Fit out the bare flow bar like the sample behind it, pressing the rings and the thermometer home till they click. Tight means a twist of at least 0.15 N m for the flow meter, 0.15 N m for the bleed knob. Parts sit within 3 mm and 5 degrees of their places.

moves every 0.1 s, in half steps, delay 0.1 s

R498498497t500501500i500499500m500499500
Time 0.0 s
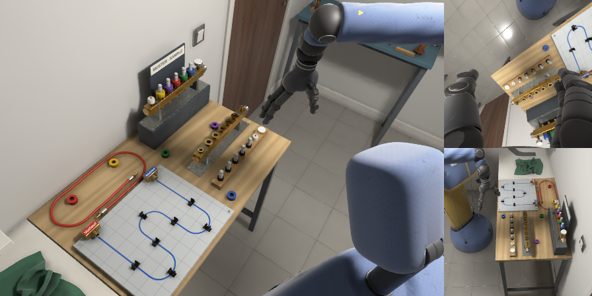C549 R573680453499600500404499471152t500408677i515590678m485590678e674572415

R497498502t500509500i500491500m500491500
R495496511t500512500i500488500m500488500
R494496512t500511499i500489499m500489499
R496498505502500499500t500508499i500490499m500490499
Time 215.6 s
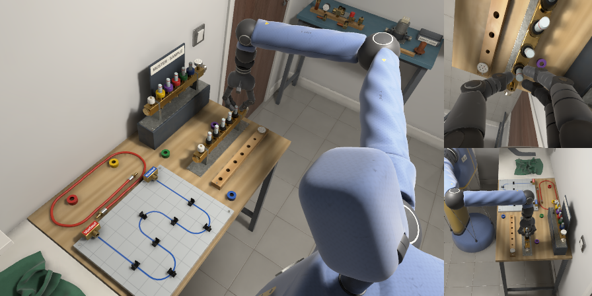C549 R538735519500600500402500518017t500479676i515519678m485519678e631628467

R498494501500406500500
R498496501500404500500
R499496498500406500500e486488501
R499496498500406500500
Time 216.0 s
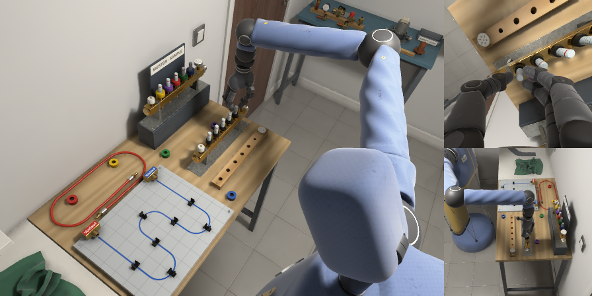C549 R538735520500600500414500449017t500479676i515519678m485519678e630625467

R497496500500404500500
R497496500500404500500e484484499
R496496498500404500500
R495496496500402500500
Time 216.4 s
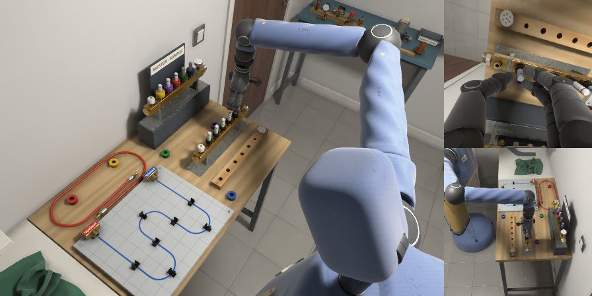C549 R537734520500600500469500405017t500479676i515519678m485519678e628621466

R498496497500402500500e484486499
R498496497500402500500
R496496495501400502500
R496496495501400502500e486482498
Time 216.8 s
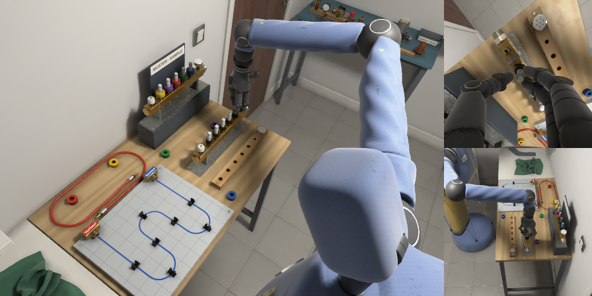C549 R536735520500600500542500409017t500479676i515519678m485519678e625617466

R496496495500402500500
R496494495500400500500
R498496494500402500500e486480495
R501496494500402500500
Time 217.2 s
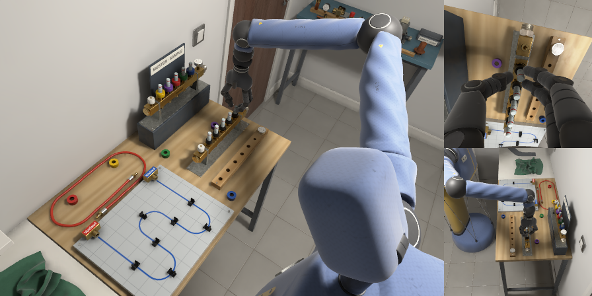C549 R535734520500600500593500463017t500479676i515519678m485519678e623612464

R501496494500400500500
R500496493500402500500e484480495
R501496492500404500500
R501494494500404500500
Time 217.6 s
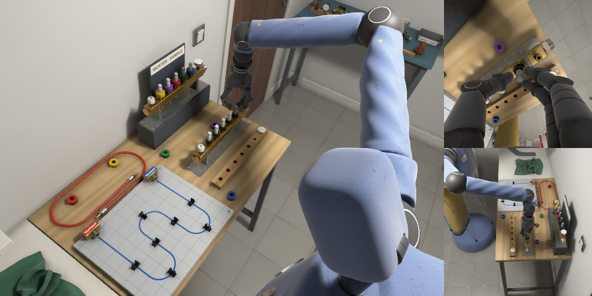C549 R535735519500600500594500535017t500479676i515519678m485519678e621606463

R502496496500406500500
R502496496500412500500
R502496496500446500500
R502498496500482500500
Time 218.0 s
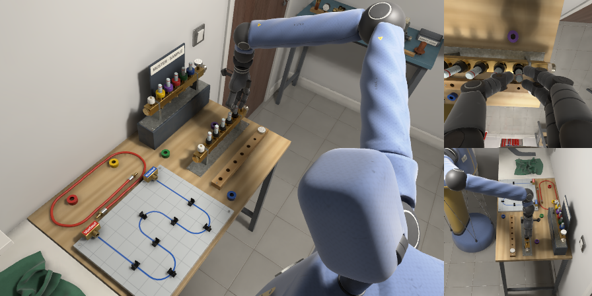C549 R536734519500600500556500583017t500479676i515519678m485519678e620603461

R499498496500498500500
hold
hold
hold
Rt500504500i500495500m500495500e503520508
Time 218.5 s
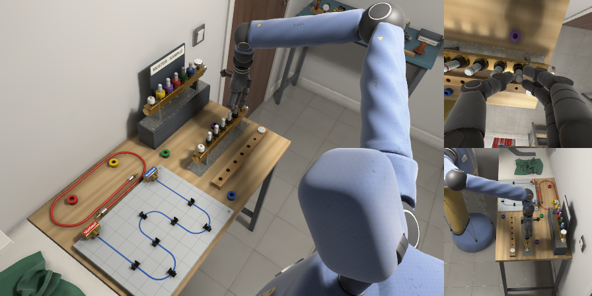C549 R536735518500600500549500587017t500479676i515519678m485519678e620603461

R500496497500502500500
Rt500504500i500495500m500495500e501520509
R499496498500504500500t500504500i500495500m500494500
R499496496500506500500t500505500i500495500m500495500
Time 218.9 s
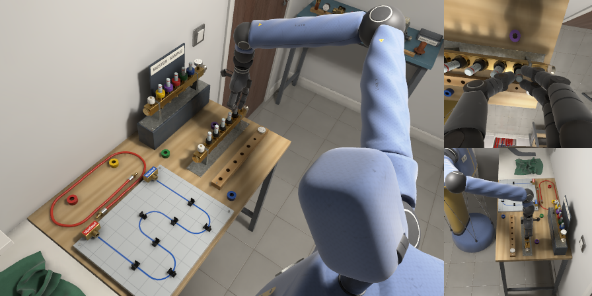C549 R536734519500600500550500586008t500483676i515514678m485514678e621605462

R499496496500508500500t500499500i500495500m500499500
R499496498500512500500t500501500i500499500m500497499
R499498498500522500500t500506497i500497498m500493497
R499496498502546499500t500512495i500494496m500490495
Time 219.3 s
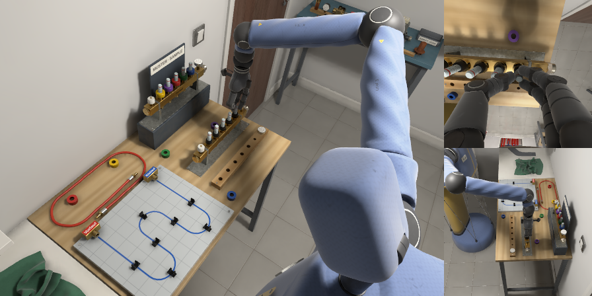C549 R536734519500600500555500583005t500484677i515510678m485513679e621606463

R499496498502568499500t500514494i500492496m500488495
R497496500501586502500e501526509
R498496501501596502500
R498494501500600500500
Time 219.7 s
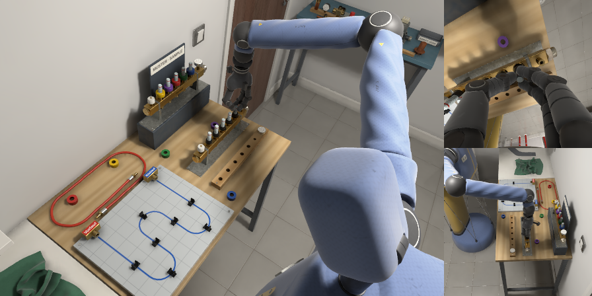C549 R536735519500600500591500540000t500486676i515506676m485511678e623610464

R498496501500600500500
R501496502502600499500e503526508
R501496502503600500500
R500496500503600500500e500524507
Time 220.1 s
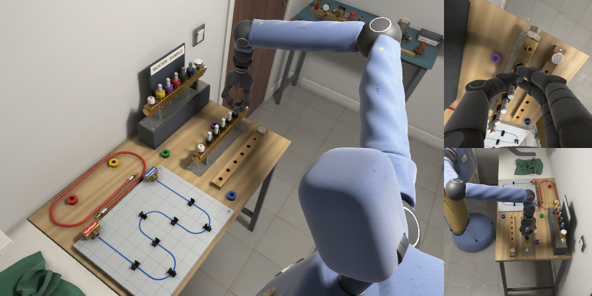C549 R536735519500600500597500476000t500487676i515506676m485511678e625616465

R503496500500600500500
R503496500500600500500
R502496499502598499500e504522505
R503496498502596499500
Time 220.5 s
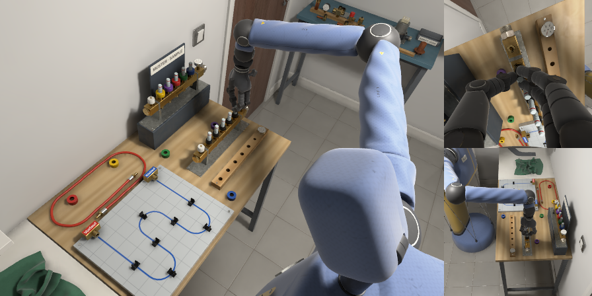C549 R536735520500600500546500411000t500487676i515506676m485512678e627620466

R502496496500596500500e505518504
R502496496501594502500
R502496496502594499500
R502496496502594499500e501520504
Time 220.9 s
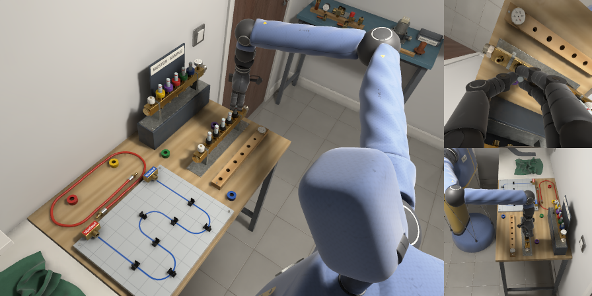C549 R537735520500600500477500403000t500487676i515506676m485512678e629624467

R501496494500596500500
R501496494500596500500e502516503
R501496494502596499500
R500496493502594499500
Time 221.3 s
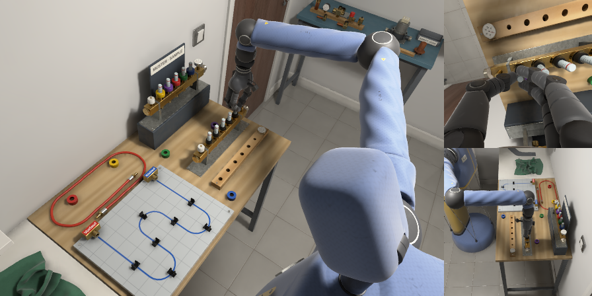C549 R538735520500600500418500443000t500487676i515506676m485512678e630627467

R498496494500594500500e500516503
R498496494500596500500
R498496494500596500500
R498496494500596500500e500514503
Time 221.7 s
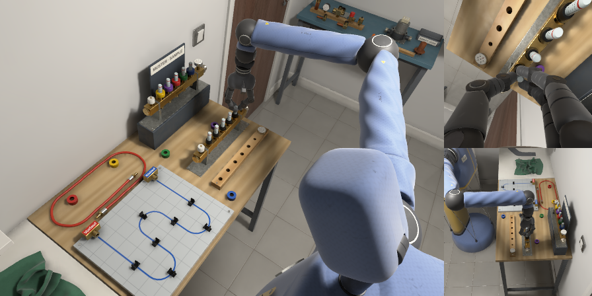C549 R538735519500600500400500502000t500487676i515506676m485511678e631630468

R498496494502596499500
R496496495502596499500
R496496495500594500500e500516503
R496496495501594502500
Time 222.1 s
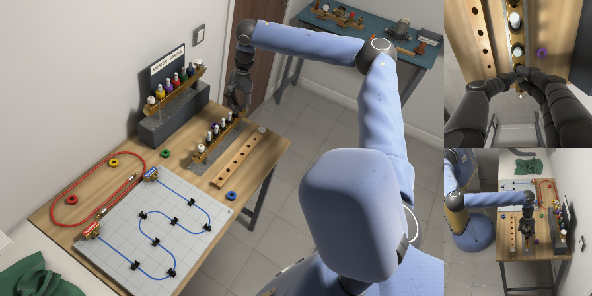C549 R537735518500600500433500574000t500487676i515506676m485511678e631633468

R498496497502594499500e497512502
R498496497500596500500
R496496498500594500500e492508503
R499496498500570500500
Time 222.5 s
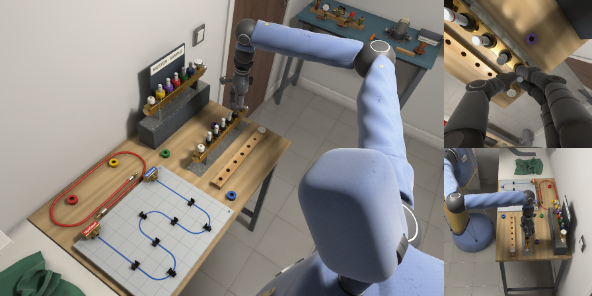C549 R537735518500600500498500600000t500487676i515506676m485511678e631636469

R499496498500532500500
hold
hold
R500496497e497494500
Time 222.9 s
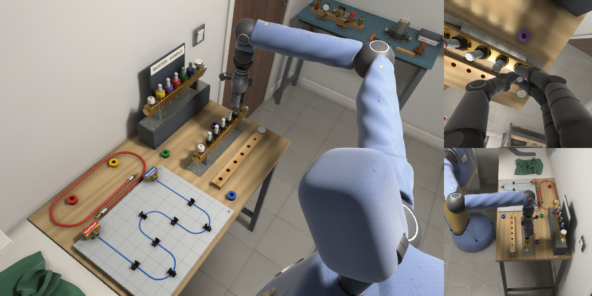C549 R536735518500600500521500598000t500487676i515505676m485511678e631636469

R501496494500494500500t500507497i500500499m500494497e494486499
R501496494500484500500t500498499i500508501m500502499e494488499
R502496496500472500500t500493501i500512502m500507500
R503496498500446500500t500493501i500512503m500507500
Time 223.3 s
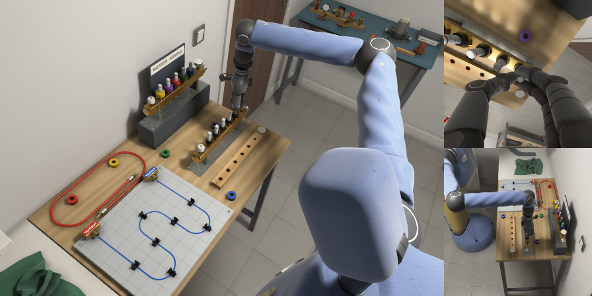C549 R536735518500600500513500599002t500486675i515508675m485513678e631633468

R503494498500420500500i500512503m500507501
R503496498500408500500i500505501m500503500e499490498
R502496499500406500500i500501500
R502496499500406500500i500499500m500499500
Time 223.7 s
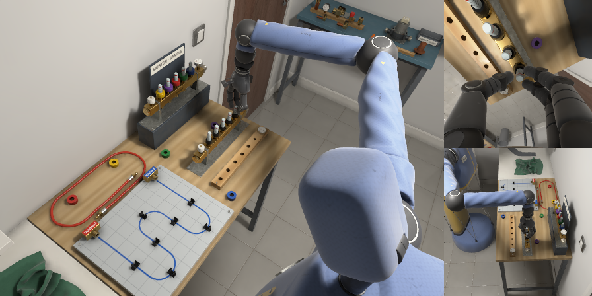C549 R537735518500600500463500593017t500480677i515520678m485519678e631632468

R502496499500408500500i500498500e494490499
R503496500500406500500
R500496500500406500500
R502496499500406500500e494490499
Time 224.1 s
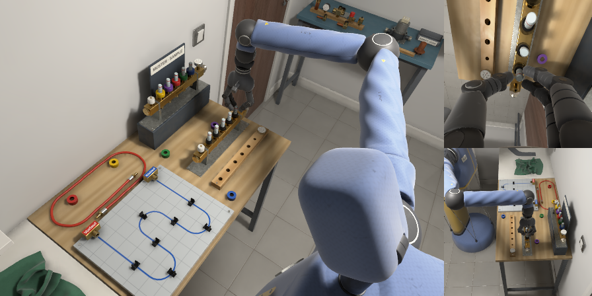C549 R537735519500600500408500538016t500480677i515519678m485519678e631629467

R500496500500406500500
R498496501500408500500
R498496501500408500500e486488501
R498496501500406500500
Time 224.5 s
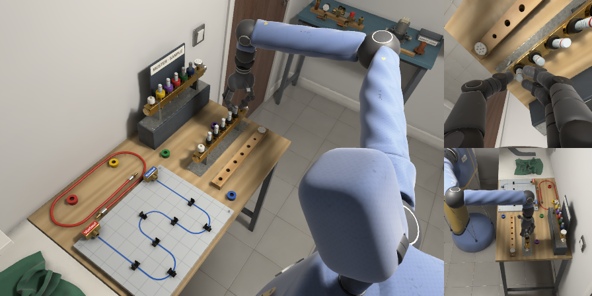C549 R537735519500600500405500469016t500480677i515518678m485518678e630626467

R497494500500404500500
R499498498500404500500e487486499
R497496500500402500500
R496494498500402500500
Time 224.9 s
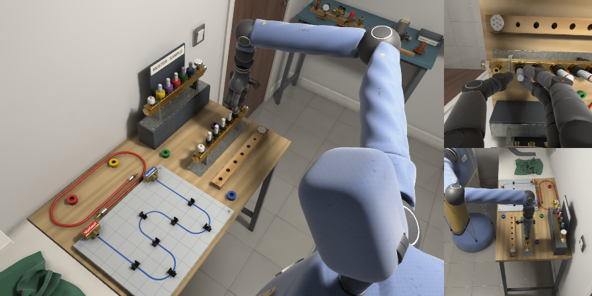C549 R537735520500600500441500419016t500480677i515518678m485518678e628622467

R498496497500402500500e484486499
R498498497500402500500
R496496498500402500500
R496496495500402500500e483482497
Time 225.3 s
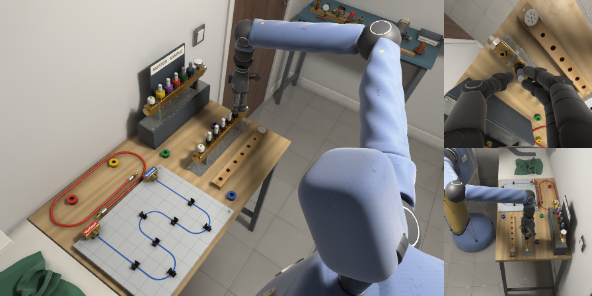C549 R536735520500600500521500402016t500480677i515518678m485518678e626618466

R496496495500402500500
R496494495500402500500
R499496496500402500500e488482497
R498496494501402502500
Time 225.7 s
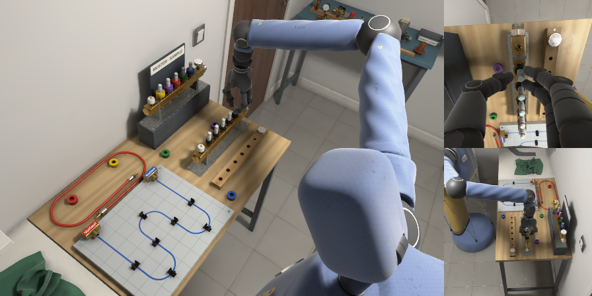C549 R535735520500600500582500443016t500480677i515518678m485518678e623614465

R500496493500402500500e484476495
R500496493500404500500
R498494494500402500500
R503498493500404500500
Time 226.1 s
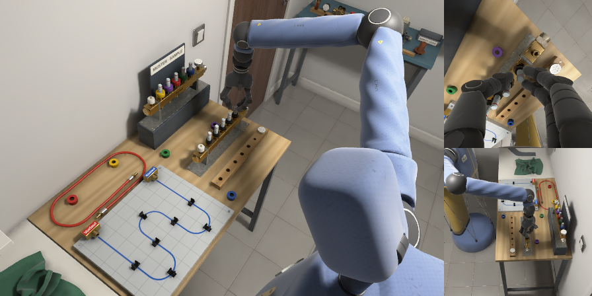C549 R535735519500600500599500513016t500480677i515518678m485518678e621608463

R501496494500406500500
R502496496500406500500e490494500
R502496496500408500500e494504502
R502496496500436500500
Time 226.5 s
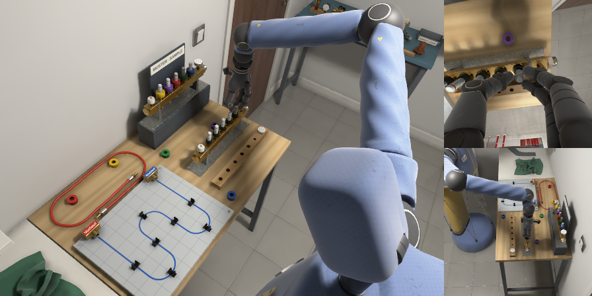C549 R535735519500600500573500569016t500480677i515518678m485518678e620604462

R502496496500472500500
hold
R499496496
hold
hold
